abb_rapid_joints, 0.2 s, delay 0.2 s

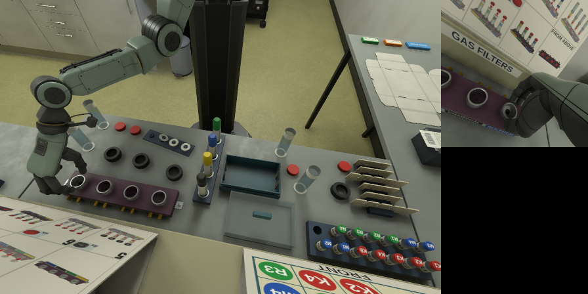R joints 47 34 60 15 -60 -26, 605 -476 56, 0 0 -100, 91 -42 0, 44, tips 19 26 148, 31 86 150, 8 91 150, -13 49 75. Torso joints 755. Base. Camera 908 -61 622, -57 5 -82, 7 100 2
MoveAbsJ [47.4,33.9,59.5,15.4,-59.8,-26.3], vmax, fine, tool0;
g_MoveTo 43.6;
Set_thumb [19.1,25.8,148.5];
Set_index [30.8,86.4,149.9];
Set_middle [7.7,90.6,150.0];
Set_ring [-13.2,49.2,75.5];
Set_torso [754.9];
Set_base [0.0,0.0,0.0];

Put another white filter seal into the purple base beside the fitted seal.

MoveAbsJ [47.4,32.4,64.5,14.9,-63.1,-25.2], vmax, fine, tool0;
g_MoveTo 42.2;
Set_thumb [19.2,24.8,148.5];
Set_index [30.8,86.6,149.9];
Set_middle [7.7,87.2,149.9];
Set_ring [-13.2,48.4,78.7];
